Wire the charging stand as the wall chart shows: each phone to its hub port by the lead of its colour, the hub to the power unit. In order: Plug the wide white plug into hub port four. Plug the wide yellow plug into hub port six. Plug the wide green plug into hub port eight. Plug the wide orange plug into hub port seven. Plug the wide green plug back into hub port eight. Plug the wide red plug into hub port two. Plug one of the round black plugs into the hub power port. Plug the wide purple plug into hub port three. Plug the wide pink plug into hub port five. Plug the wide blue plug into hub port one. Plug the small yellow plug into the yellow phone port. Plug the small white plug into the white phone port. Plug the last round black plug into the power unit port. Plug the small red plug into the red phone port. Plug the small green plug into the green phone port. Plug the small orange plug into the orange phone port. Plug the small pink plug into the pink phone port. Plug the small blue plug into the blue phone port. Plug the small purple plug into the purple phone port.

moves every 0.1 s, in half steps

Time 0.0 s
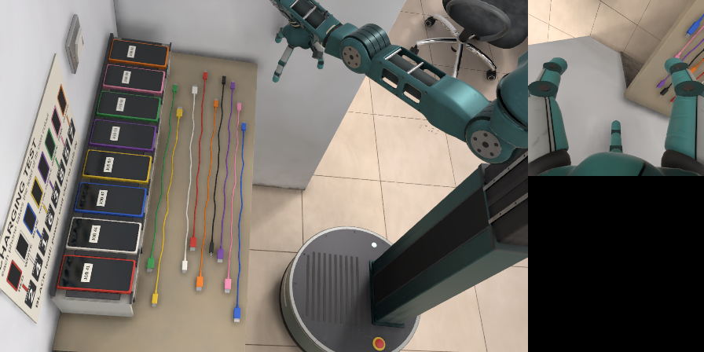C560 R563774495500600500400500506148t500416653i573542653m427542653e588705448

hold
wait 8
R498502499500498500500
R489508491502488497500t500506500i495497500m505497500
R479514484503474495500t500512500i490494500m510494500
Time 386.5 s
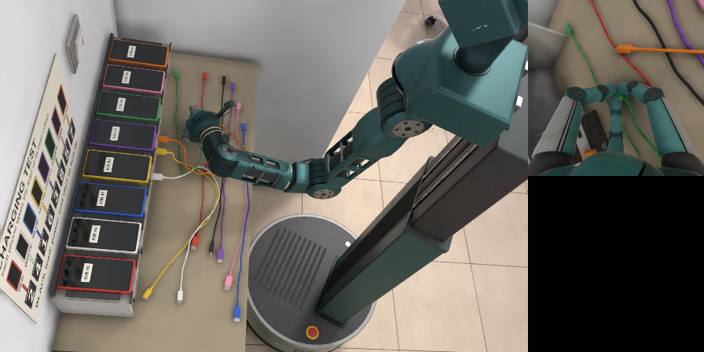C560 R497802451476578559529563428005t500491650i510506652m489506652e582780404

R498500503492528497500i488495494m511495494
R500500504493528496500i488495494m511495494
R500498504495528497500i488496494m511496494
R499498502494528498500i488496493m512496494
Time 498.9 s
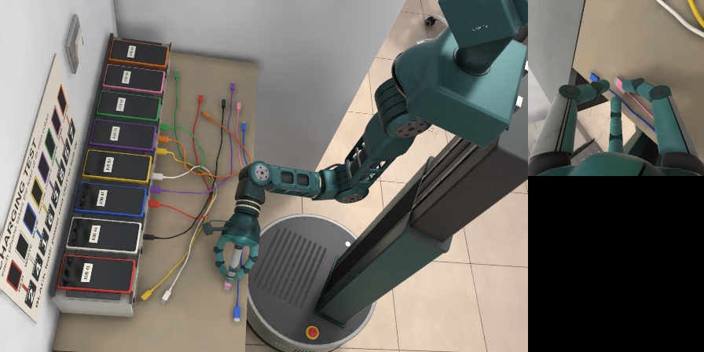C560 R527800344488573433514568572024t500480653i517510653m482510653e601782403

hold
hold
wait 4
R499506494501502503500
R497512491
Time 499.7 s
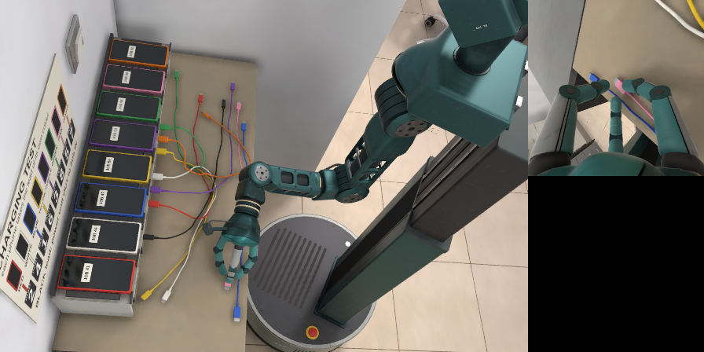C560 R527800343487573433514568572024t500480653i517510653m482510653e601782403

R500516493500502500500
R499516497
R500516500
R499512502
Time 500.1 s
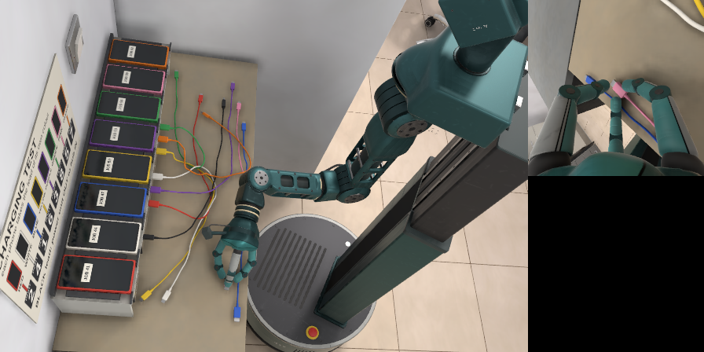C560 R526803342486573433515568572024t500480653i517510653m482510653e602782403

R499508502
hold
R500504500i501501500
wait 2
Rt500503500i498499501m502499501
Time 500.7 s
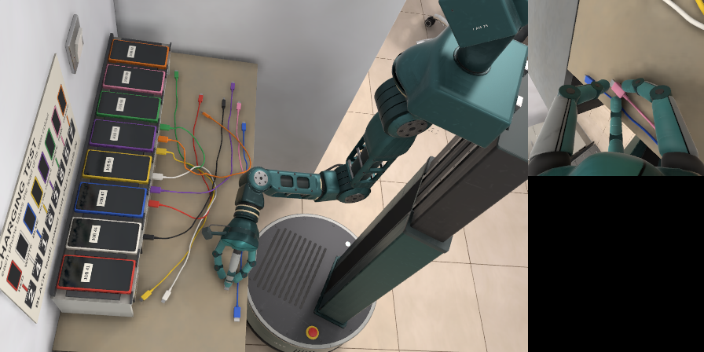C560 R526804343486573433515569571023t500480653i517510652m483510652e602782403

R499504502t500505500i497498501m504498501
R501504503t500505500i496498500m504498500
Ri499499500m501499500
Rt500504498i493496497m507496497
Rt500509495i487493493m513493493
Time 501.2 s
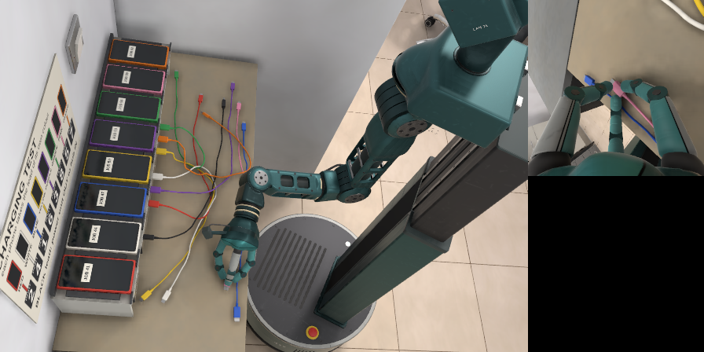C560 R526804343486573433514569571016t500486652i515509653m486508653e602782403

Rt500513493i481489489m519489489
R500502500i481489489m519489489
hold
R500500500
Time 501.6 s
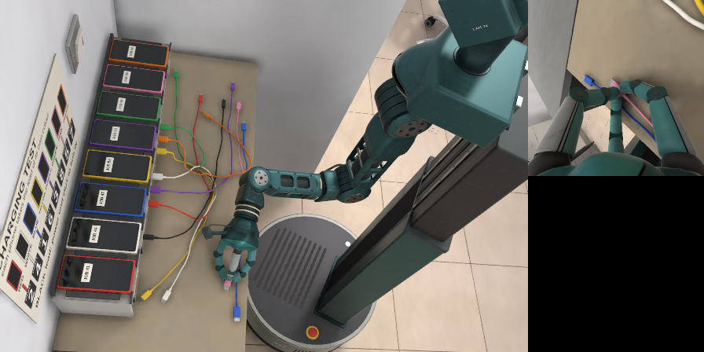C560 R527804343486573433515568571005t500498646i514508652m487507652e602782403

R500496500
R500492500t500500501
R500488500
R500482500
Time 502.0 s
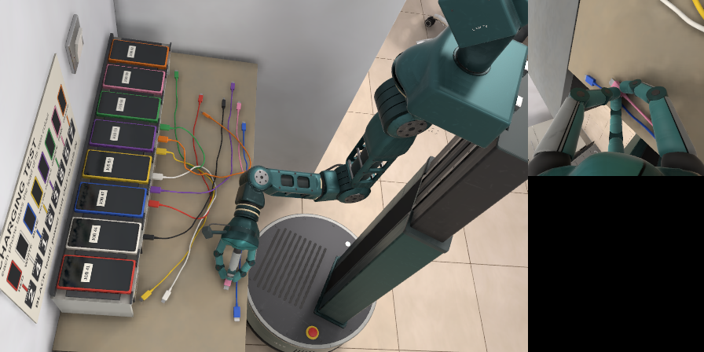C560 R527802343486573433515568572005t500498646i513508652m487507652e602782403

R500474500i482490490m518490490
R500470500t500499501i484491491m516491491
R499480502t500498501i485491492m515491492
Rt500497501i486492492m514492492
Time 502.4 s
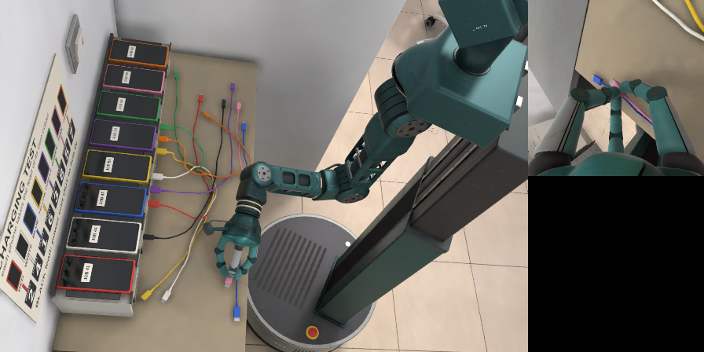C560 R527797343486573433515568572005t500498647i514508652m487507653e601782403

Rt500497501i487492493m513493493
Rt500497501i488493493m512493493
Rt500499501i487492493m513492493
Rt500501500i485491492m515491492
R499498502499502502500t500503498i483490490m516491490
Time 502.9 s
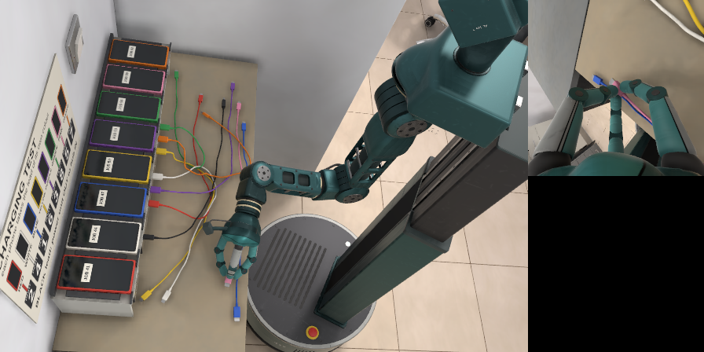C560 R526797343486573433515568571007t500495648i514508653m487508653e601782403

R492484516495512504500t500502499i484491491
R483468534490524505500m515491491
R472458551485538509500t500499501i485491492
R462454563481548511500
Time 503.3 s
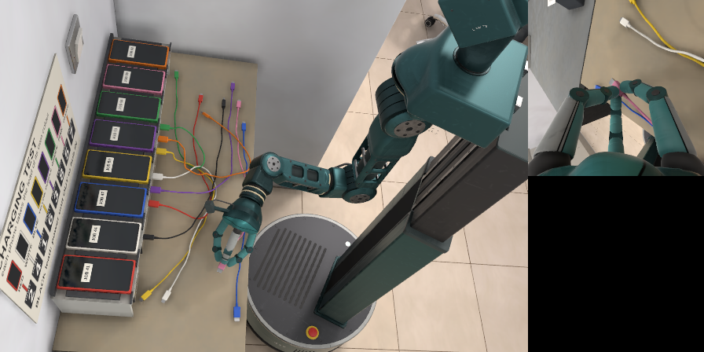C560 R521790351468566432525575561006t500496648i514508653m487507653e607782404

R454458568480554513500i485492492m514492492
R444468564480556516500t500499500i486492492
R435480556483554515500i486492493m513493493
R431490548484554514500t500499500i487492493
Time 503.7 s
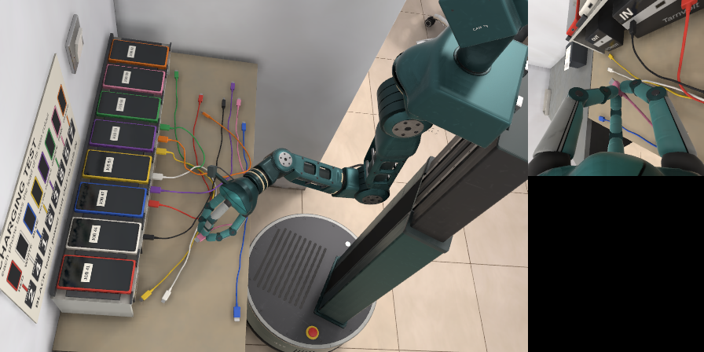C560 R508783365436552443536585537007t500495648i514508653m487507653e615781403

R434500543487552513500i486492492
R442506539491550511500t500501500i485491492m514492492
R450506537496548507500t500502499i484491491m515491491
R458506535498546503500
